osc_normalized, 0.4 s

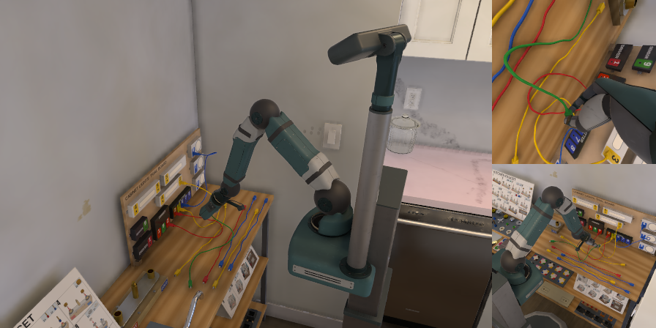R 587 -134 941, 38 -68 -62, 55 71 -44, 1, tips 13 36 124, 16 58 125, 7 45 62. Camera -151 1131 1940, 36 -81 -47, -91 -41 0

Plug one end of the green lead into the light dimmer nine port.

[0.204, 0.427, -0.059, -0.244, 0.173, 0.555, 1.00, 0.000, 0.013, -0.006, 0.002, -0.012, -0.006, 0.000, 0.000, 0.000]
